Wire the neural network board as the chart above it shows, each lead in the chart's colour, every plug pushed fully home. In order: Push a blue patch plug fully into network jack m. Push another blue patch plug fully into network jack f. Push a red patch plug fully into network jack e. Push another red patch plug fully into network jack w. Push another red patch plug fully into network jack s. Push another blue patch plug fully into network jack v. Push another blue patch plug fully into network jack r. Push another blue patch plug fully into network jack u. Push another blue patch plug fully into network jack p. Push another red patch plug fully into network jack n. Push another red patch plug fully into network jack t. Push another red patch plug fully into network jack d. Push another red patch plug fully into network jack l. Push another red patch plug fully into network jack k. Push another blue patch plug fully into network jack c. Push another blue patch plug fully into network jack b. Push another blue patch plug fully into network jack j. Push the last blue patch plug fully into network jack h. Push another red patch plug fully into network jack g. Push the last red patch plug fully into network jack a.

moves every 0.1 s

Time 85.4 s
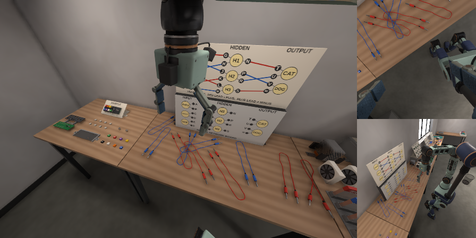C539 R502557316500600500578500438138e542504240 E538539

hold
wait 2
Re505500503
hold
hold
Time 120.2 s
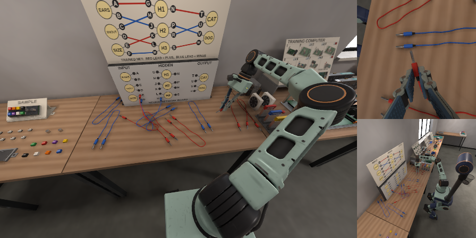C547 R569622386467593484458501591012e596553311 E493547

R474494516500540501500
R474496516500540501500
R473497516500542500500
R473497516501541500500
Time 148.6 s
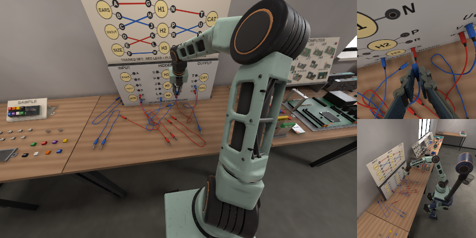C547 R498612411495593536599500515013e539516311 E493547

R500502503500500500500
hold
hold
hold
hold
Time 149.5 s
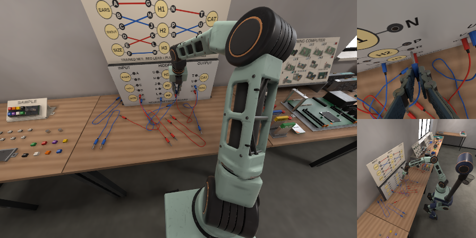C547 R498612416495593536599500515013e538519315 E493547

R499499509
R498500510
R498501511501500500500
R498500511502500501500
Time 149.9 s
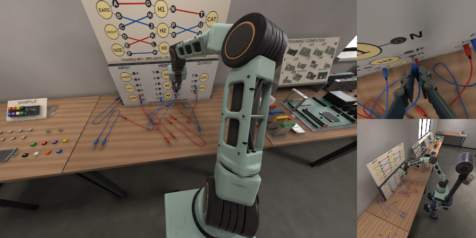C547 R497612420495593537599500515013e538521319 E493547

R498500512
R498500513502500500500
R498499514503500500500
R498499516
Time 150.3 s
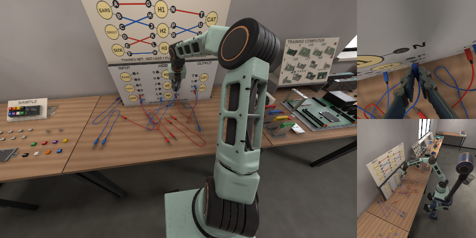C547 R496612424495593538599499514013e537523321 E493547

R498500516
R498500511
R499500508502500501500
R499500504501500501513
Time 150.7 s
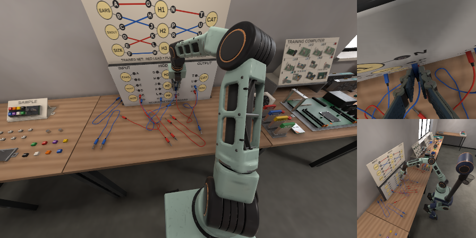C547 R496612425495593536599500514013e537525323 E493547

R499500502
R499500501501500500500
hold
hold
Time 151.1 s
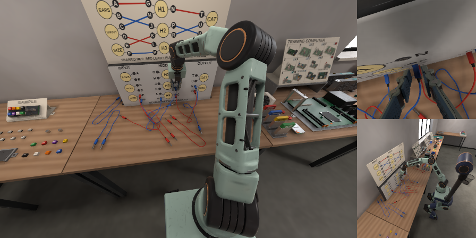C547 R496612425495593537599500514026e537524322 E493547

hold
hold
hold
R501490494
R502479486
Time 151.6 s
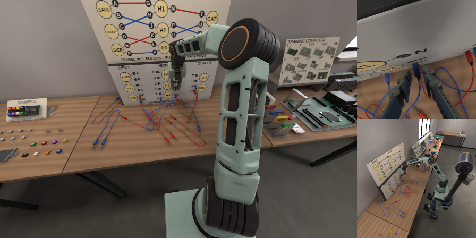C547 R496611424495593537599500514026e537523321 E493547

R504471477499506501500e503482477
R502474472498514502500e497481474
R488490479498524503500e483490487
R475509490497533503494
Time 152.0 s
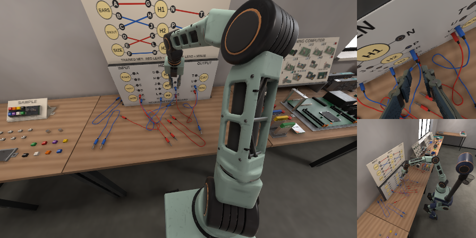C547 R494602414501593536599504487026e534516312 E493547

R471526502497537504500
R474533508498538505500
R481537508499538505500
R486540506500537505500
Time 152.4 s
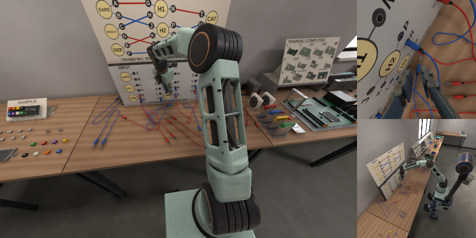C547 R484617416514595529575509435020e520524322 E493547

R491540504501534504500
R495537502502530504500
R497531501502520503500e490514511
R499523500501508501500
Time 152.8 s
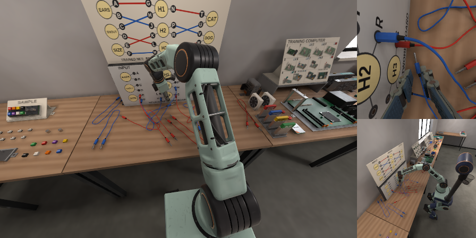C547 R482631417519595525547513413020e511534328 E493547

R501512500
R500504499500501500500
hold
hold
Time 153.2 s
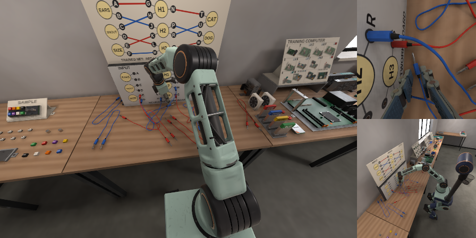C547 R482634417520595525544514411020e510535329 E493547

R499507502500500500506
R498513504
R497516503
R498515501
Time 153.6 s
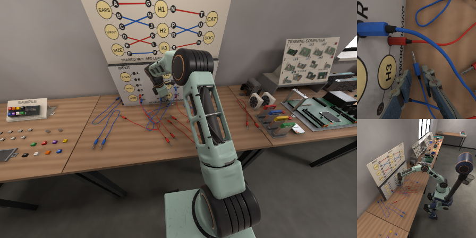C547 R481639418520595524544513411026e509538331 E493547

R500512501
R501509500500501501474
R500504500
R500501500501500500500
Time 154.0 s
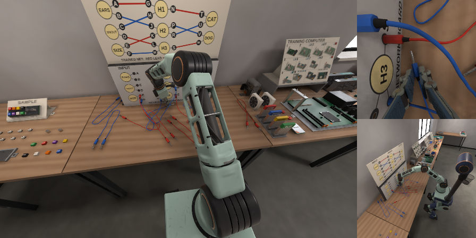C547 R481643418519595525543514411013e509539332 E493547

hold
hold
hold
R500498500
